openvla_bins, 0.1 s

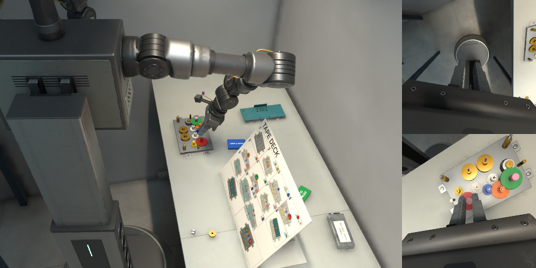R 2 -14 1624, -45 59 67, 8 -72 69, 14. L -408 -258 1521, -1 70 72, 95 23 -21, 19. Base. Camera 1231, 1 -70 -72

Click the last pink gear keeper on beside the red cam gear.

128 129 127 128 128 128 1 128 128 128 128 128 128 43 128 128 128
